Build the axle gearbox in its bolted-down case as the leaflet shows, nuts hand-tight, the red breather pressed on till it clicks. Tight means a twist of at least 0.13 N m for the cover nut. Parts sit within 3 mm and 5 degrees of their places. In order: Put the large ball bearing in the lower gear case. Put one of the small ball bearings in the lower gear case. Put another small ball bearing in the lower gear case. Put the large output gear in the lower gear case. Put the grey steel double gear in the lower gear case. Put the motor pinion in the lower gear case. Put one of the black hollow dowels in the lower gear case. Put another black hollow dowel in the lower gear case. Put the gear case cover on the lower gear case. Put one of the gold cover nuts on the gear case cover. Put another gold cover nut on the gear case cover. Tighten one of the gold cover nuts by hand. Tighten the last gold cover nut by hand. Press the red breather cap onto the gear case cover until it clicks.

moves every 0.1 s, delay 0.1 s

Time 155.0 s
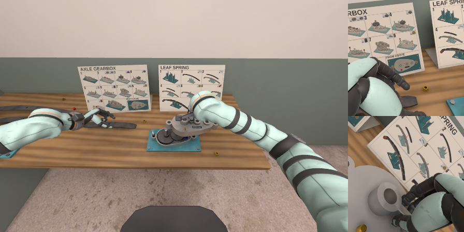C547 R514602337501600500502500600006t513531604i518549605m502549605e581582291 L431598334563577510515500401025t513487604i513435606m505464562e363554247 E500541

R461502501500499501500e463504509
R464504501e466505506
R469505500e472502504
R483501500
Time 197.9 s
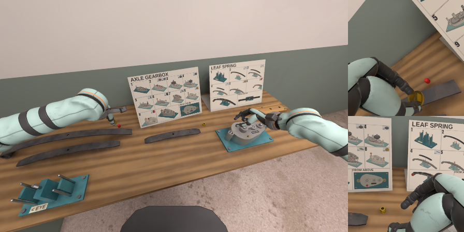C546 R568597331437577513521500598015t513520604i513559605m505536562e632563238 L432598335500600500545500411004t513472605i514448605m506462553e379559276 E500541

Lt504485495 B499448514
B499443516
B499438517
B499435517
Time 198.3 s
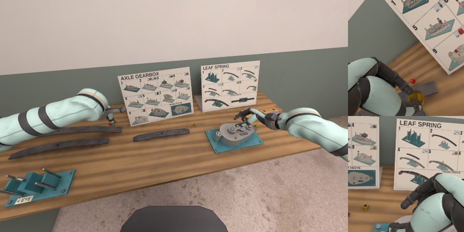C546 R568597331438577513521500598015t513520604i513559605m505536562e633563239 L431598335501600500545500411004t515472605i514448605m506462553e380559275 E500541

B499433518
Lt500485495 B499431518
B499430519
B498430519
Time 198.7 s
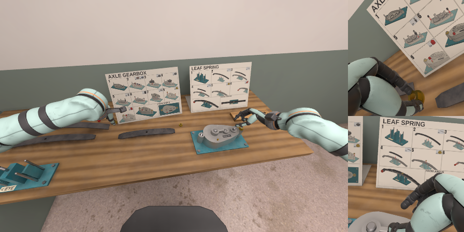C546 R568597331437577513521500598015t513520604i513559605m505536562e633564239 L431598335500600500545500411004t515472605i514448605m506462553e380559275 E500541

B498431519
B499432518
B499435517
B499438517
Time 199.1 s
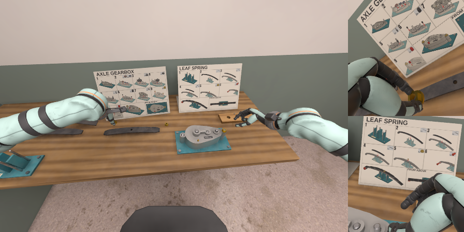C546 R568597331437577513521500598015t513520604i513559605m505536562e632564239 L431597335500600500545500411004t515472605i514448605m506462553e379559276 E500541

B499442516
B499448514
B499453512
L497499499500500500500 B499459511
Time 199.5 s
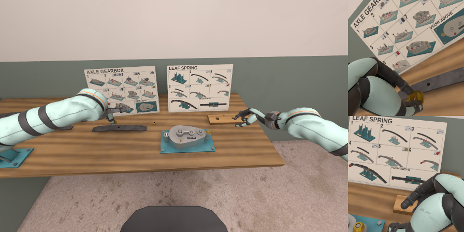C546 R568598331437577513521500598015t513520604i513559605m505536562e630564239 L431597335500600500545500411004t515472605i514448605m506462553e377559276 E500541

B499466509
B499474507
B500481505
B500488503
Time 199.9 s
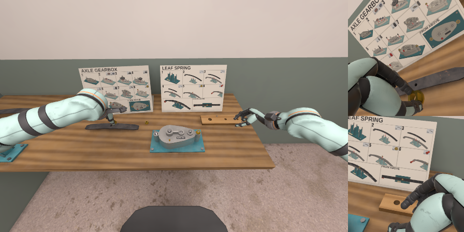C546 R567598331437577513521500598015t513520604i513559605m505536562e628564239 L431597335500600500545500411004t515472605i514448605m506462553e376559276 E500541

hold
hold
L501500499
L518508501
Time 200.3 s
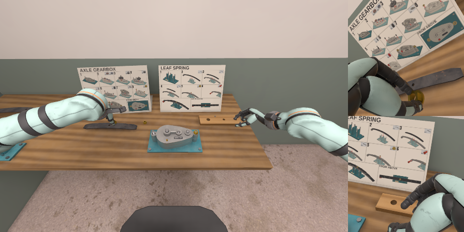C546 R568597331437577513521500598015t513520604i513559605m505536562e629563238 L431598335500600500545500411004t515472605i514448605m506462553e377559277 E500541

L537516503
L548521504
L552523505
L552524504500501500500
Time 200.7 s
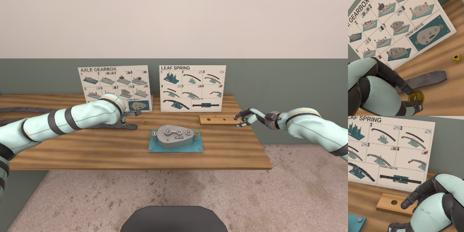C546 R568597331437577513521500598015t513520604i513559605m505536562e629563238 L448606336500600500545500411004t515472605i514448605m506462553e391567289 E500541

L550523503
L544520503
L536517502e533518510
L520509501t500485495i501515494
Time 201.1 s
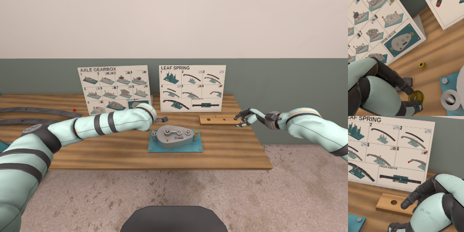C546 R568597330437577513521500598015t513520604i513559605m505536562e629563238 L469616338499600499544500410004t515472605i514448605m506462553e409575297 E500541

L506501500
hold
hold
hold
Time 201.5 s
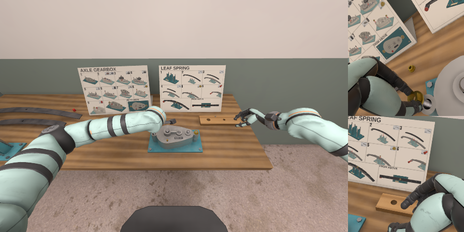C546 R568598331437577513521500598015t513520604i513559605m505536562e629564238 L472618338500600500544500410004t514472605i513448605m506462553e410576297 E500541

L499499499
hold
L500500498
L500501498
L500502498
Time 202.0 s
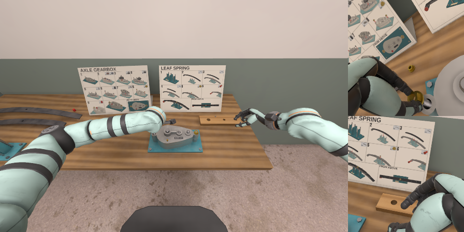C546 R568598331437577513521500598015t513520604i513559605m505536562e629564238 L472618338500600500544500410004t514472605i513448605m506462553e410577297 E500541

L500503499
L499505499
L499505499t499485495
L499505499
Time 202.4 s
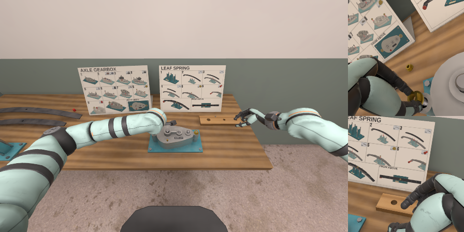C546 R568598331437577513521500598015t513520604i513559605m505536562e629564238 L473621338500600500544500410004t514472605i513448605m506462553e411578297 E500541

L499506498
L500506498
L499504498
hold
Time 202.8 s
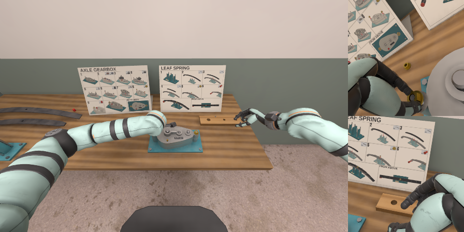C546 R568598331437577513521500598015t513520604i513559605m505536562e629564238 L473623338500600500544500410004t513472604i513448605m506462553e411579296 E500541

hold
hold
R492501501500489497500t500499500
R486504503500478494500
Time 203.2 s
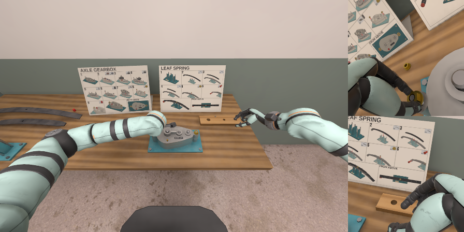C546 R567598331438578509514500599015t513520604i513559605m505536562e628564240 L473623338500600501544501410004t513472604i513448605m506462553e411579296 E500541

R484504504500474493500
R483503503500474493500
R482503502502474493500
R482503502503473493500
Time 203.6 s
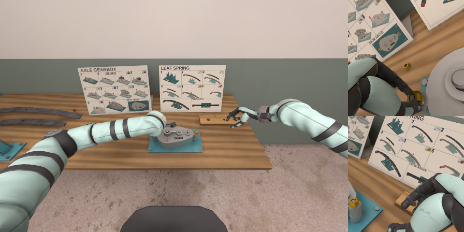C546 R560601332448584486474500597016t512519604i513559605m505536562e624568251 L473623338500600501544501410004t513472604i513448605m506462553e411579296 E500541

R483504502503473493500
R483504502503474494500
R482504502504474494500
R482504502505474494500
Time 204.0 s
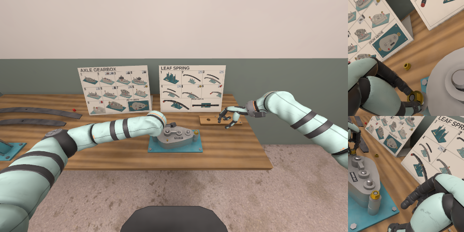C546 R553604333465589472438500578016t512519604i513559605m505536562e617573263 L473623338500600501544501410004t513472604i513448605m506462553e411579296 E500541

R482504502505474495500
R483504501506475496500
R483505501506475496500
R483505501506474496500
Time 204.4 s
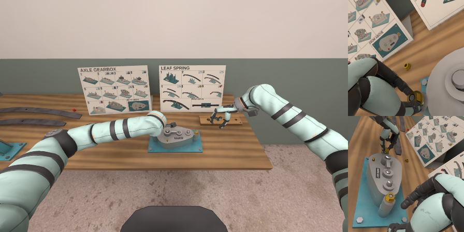C546 R547607334483594469412500548016t512519604i513559605m505536562e609575274 L473623338500600501544501410004t513472604i513448605m506462553e411579296 E500541

R482504501507474497500
R482504500507474498500
R483505500507474499500
R483505500507474499500
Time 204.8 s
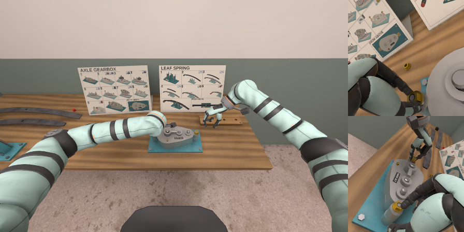C546 R540610335497597475400500509016t512519604i513559605m505536562e599576283 L473623338500600501544501410004t513472604i513448605m506462553e411579296 E500541

R484504500507475500500
R484505500507475501500
R484506500507474501500
R485506500507474502500
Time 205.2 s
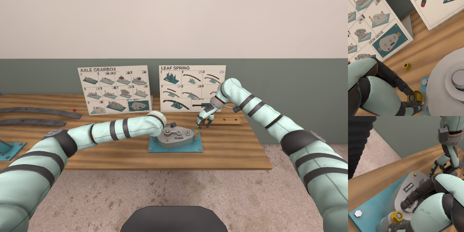C546 R533613336504599486405500469016t512519604i513559605m505536562e589576290 L473623338500600501544501410004t513472604i513448605m506462553e411579296 E500541

R487508500507474503500
R488512499506474503500
R490517499506475504500
R493519499505477504500
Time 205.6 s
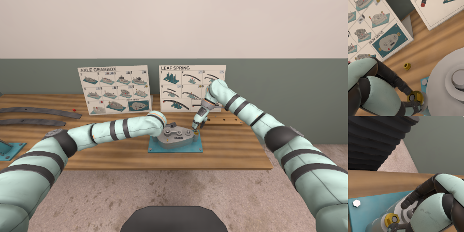C546 R528619337502600497424499435016t512519604i513559605m505536562e579578293 L473623338500600500544501410004t513472605i513448605m506462553e411579296 E500541

R497512499503485502500
hold
hold
hold
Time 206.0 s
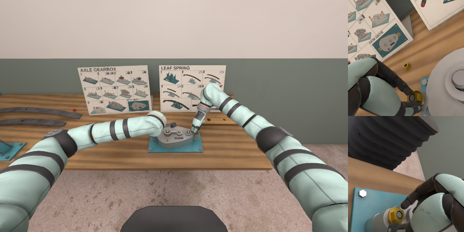C546 R528623337500600500434500425016t512519604i513559605m505536562e576579294 L473623338500600501544501410004t513472605i513448605m506462553e411579296 E500541

R499498499501495500500t500505500i500496500 Lt501482493i504519492
R499498499500490500500 Lt501481493i504520492
R499498499500491500500i500496500
R500499499500494500500t500504500i500496500 L501502498t504481493
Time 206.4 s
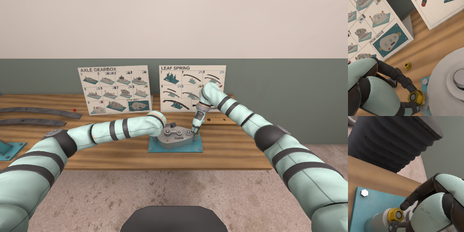C546 R528622337500600500442500418010t513524604i513555605m505536562e574578295 L473623338500600501544501410000t508469603i525452604m506462553e411579296 E500541

R501499499500495500500t500504500i500496500 Lt508483493i492517492
R501498499500495500500t500502500i500495500 Lt511484494i491517492
R500498498500495500500t501503499i501496499 Lt513484494
R500499499501500499500t501511496i502489496m500500498 L499502497499504500500t515483493
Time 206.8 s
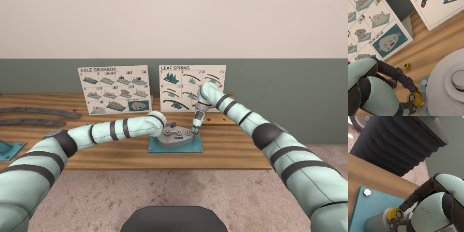C546 R527622337500600500449500414007t512525605i513552606m505536562e572577296 L473623338500600501544501410002t507470604i519449605m506462553e411579296 E500541

R499499499500522499500t502518494i503483493m500500497e512513491 L498501497499525500500
R500498499500546500500t502518493i503483492 L499500497499547500500
R500498499501556500500t502519493i503483493m500500497 L500500498499557500500i500520491
R500498499501557501500m500500497 L500500498500558500500
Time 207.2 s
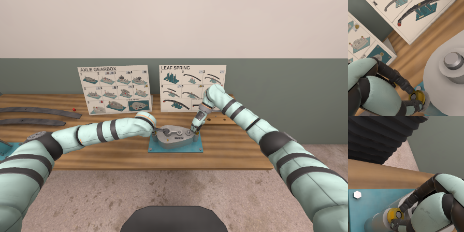C547 R528622337502600500411502455005t512526604i514550604m505537559e584585288 L473622338500600500487500401004t517472604i515448605m506462553e399576291 E500541

R501498499501557501500t503520493 L500500498500558500500t503480492i502520492
R501498499500556501500m500500497 L500500498500557499500t499482493i503519493
R500498499501554502500e518516475 L501500498500555499500
R500499499501553501500t506519493m500500497 L501500499500553499500i502521491
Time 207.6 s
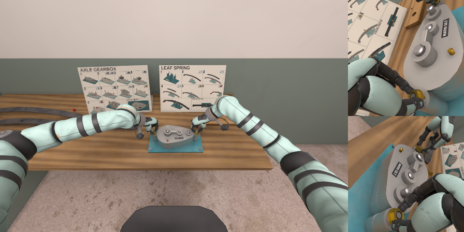C547 R528623337501600500408501538004t510527604i515550604m505537556e595592275 L473622338499600501417499445003t518470604i513447606m506462553e391568288 E500541

R500499499501554501500 L500500500500554499500
R499499499501556500500e490517491 L500500499500557500500
R499498498500558500500m500501498 L501500498500559500500i498522490
R499499498501559500500 L501499498499559500500i496522490
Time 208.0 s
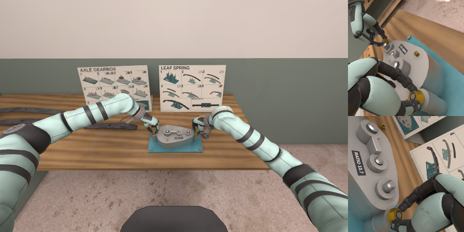C547 R528623337500600499468501595004t511527604i515550605m505537554e592599271 L473623339500600501404500526002t512470604i522449605m506462553e401570295 E500541

R498499499501558499500e449528501 L500499498500558500500t508482493i496522490
R498498499501557499500 L500499498501558500500
R498498499501541499500 L500499499500541501500t509481493i500521491
R498498499500517498500t507520493 L500499500500517501500t505480492i504519492
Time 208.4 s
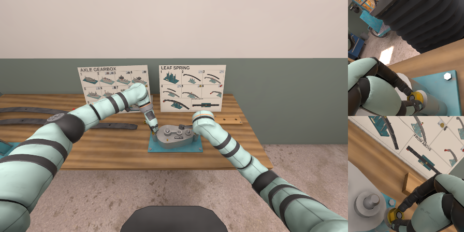C547 R528622337499600500543500590005t510526604i515550604m505538552e569610271 L473623339502600500450501587003t518471604i513448605m506462553e421568303 E500541

R498498499500504498500 Lt501481493
L498499498
Rt506518494i501486495 Lt500483494i499521491
R498498500500501499500t503508498i500494498 L498499497500502501500t502492498i498510497
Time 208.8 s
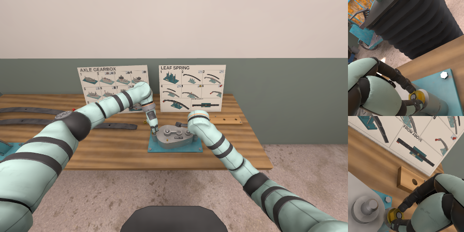C547 R528622337500600500547500588005t511526604i514550605m505538552e567611270 L473622339501600500453500588004t516472605i518449605m506462553e422568303 E500541

R498498500500502499500t500499500i501500500 L498499496500503501500t503500500i499499500
R498499500500485499500t500499500i501501500 L498499497500486500500t503500499i500498500
R498499499500461500500t500499500i501502500 L499499498500461500500t503500499i501497500
R499498498499447500500t500499500i500502500 L500498498500447500500t502500499i501497500
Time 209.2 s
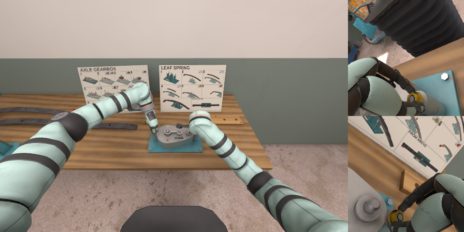C547 R528623337500600501523499597009t511523605i514552605m505538552e578607271 L473623338500600501433499574008t517475605i518447605m506462553e415569301 E500541

R500498498499443499500t500498500i500503500 L500498499500443499500t501502500i501496500e453503478
R501499499499442500500t500498499 L500498499500442499500t498505500i498496500m500501504
R501498500499442501500t500498499i500501500 L499498499500443499500t496504500i497498500m500501506
R501498500500445501500i500501500m500499503e514481506 L499498500500445498500t496503500i496499500m500501507
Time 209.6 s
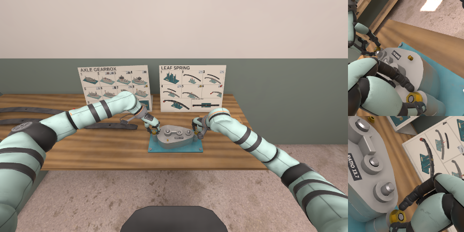C546 R528623337502600499441501581012t511521604i514554605m505538552e596594273 L473623338498600500400498497012t516478605i516443605m506463556e396568293 E500541

R501498500500447501500t501499500i499502500m500499505 L500498499501447498500t497501500m500500505
R500499499499446501500t501500501m500500506 L501498498501448498500i498500500m500500504e491507490
R500498499499445501500t501500501i498502501m500500505 L501498498500446498500t499500500
R499498499499443501500m500500505 L500498499500443499500t499500500i499500500e511524500
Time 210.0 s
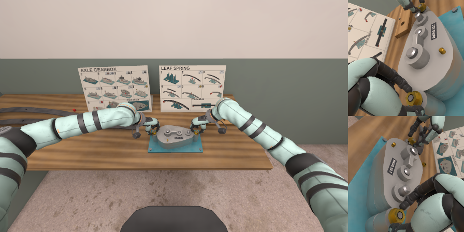C546 R528623337501600500401501513014t512520604i513556605m505537558e594588280 L473623338499600499433499425013t514479604i513442605m506464562e392569289 E500541

R499498499500442501500m500500502 L500497499501442500500
R499497499500455501500m500500502 L501497500502455500500
R500497499500479500500i500500499 L501496500503479500500
R500498499500494499500 L501497499502494500500
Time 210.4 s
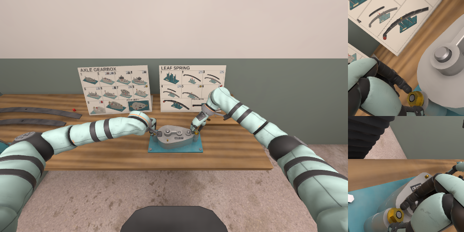C547 R528623337500600500411500454014t512520605i512557606m506537561e585583288 L473623338500600500489500401014t513479604i513442605m506464562e399576291 E500541

Ri500501500m500500501
R500498498500500500500 L500498498
R500499498500487500500t501506500i500496500 L500499499500488500500t500495500i500505500
R500499499500463500500i500494500 L500499499499467500500
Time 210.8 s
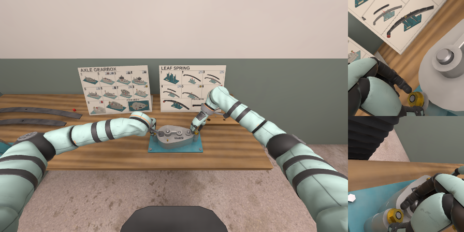C546 R528623337500600500416500446013t512522605i513557605m506536562e583582290 L473623339501600500497501400012t513478605i513443606m506464562e400577292 E500541

R500498500500459500500t500506500 L500498499500463500500t500495500i500506500
R499498500500476500500t500499500i501495500 L500498499501478500500t500495500i500505500
R499498498500490499500t500507498i501493498m500500499 L500498499500491500500t500497499i500504499
R500498497500495499500t501513495i502487495m500500497 L500498498500495501500t501489496i502511496m500500498
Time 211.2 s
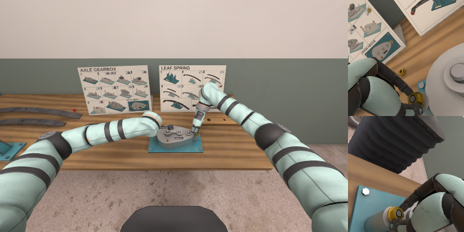C547 R528623337500600500444500417007t513525605i513553606m506536562e574577295 L473623338501600500533500406006t513475605i513448606m506464562e408580294 E500541

R501498499500495500500t501511496i501490496 L501499499500495501500t502482493i503517492m500500497
R501498499500495500500t502512497i502490497m500500497 L501499499500495500500t502481493i504519492e505497504
R500498499501510499500i502489497m500500497 L500498499500509500500t502480493m500500497
R500498499501535500500t501509498i501491498 L501498499500534500500m500500497
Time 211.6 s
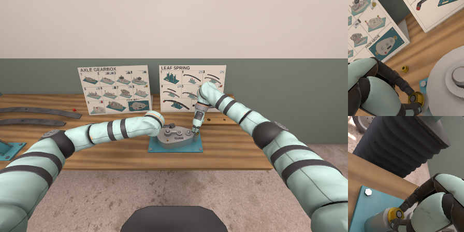C547 R528623337501600500443500418005t513527604i513552605m506537558e575577295 L473623338500600500532500405003t510473604i521451605m506464559e408579295 E500541

R501498498500552500500t501510497i501490497m500500497e536524477 L502499498500552500500t507481493
R502499498500558500500t502513496i501490496 L502498498500558500500t510483493i494516492m500500497
R502499498501558501500t505515496i502489496m500500497 L502498498500557499500
R502499498501557501500t507517494i502488495 L501498497501556499500t513484494i494518491m500500497
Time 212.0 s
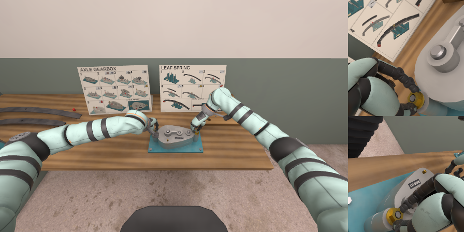C547 R528623337502600500401502486003t509527604i513549604m506537555e591586283 L473623338500600499453499412001t507471603i522452605m506464556e394573288 E500541

R501498498501556501500t508519493i503485494 L501499497501555499500
R500498497501556501500t508519493i503484494m500501499 L500499498500554500500t513482493i497519491m500499498
R500499497501556502500i503484493m500501499e507514482 L499499499500554500500t511481493i502518493
R499499497501557502500 L500499498500556499500
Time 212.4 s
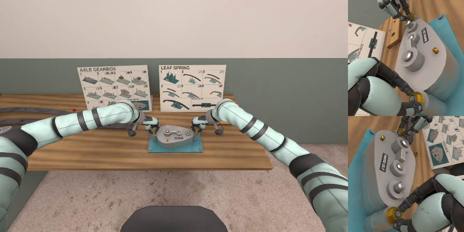C547 R528623337501600500425501566002t509529604i515549605m506537553e598591273 L473623338499600500403499476004t516473604i517449605m506463553e393567290 E500541

R498499496501557501500t509518493 L500499496500557499500t504481493i499519492
R497499496500558500500e470524502 L500499495500558500500t504481493i497520491
R497498497500559500500e456528504 L500499496500558500500
R496498497501559500500t506517494i501484493 L499499497500558500500i502517493
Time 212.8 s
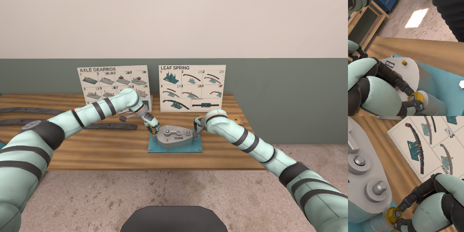C547 R529623337500600499503501600001t508529603i516549604m506538553e586600273 L473623338501600501419500559005t517474604i516450605m506463553e409569299 E500541

R495498498502549500500 L499499497500549501500
R495498498501526499500 L498499497500526501500
R495498498500508499500t509517494i501484493
L498499498500501501500
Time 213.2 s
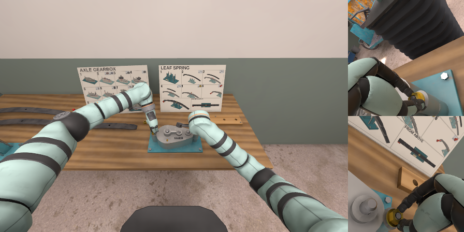C547 R528623337500600500546500589000t504532602i515548604m506538553e571608272 L473623338501600500453500588004t519473604i513450605m506463553e421568303 E500541

Lt499481493
hold
R497497498500501500500t511514495i502486494 Lt499488496i502510496
R497497498500503500500t510506499i501493498m500499502 L498499498500502500500t500498500i500502500
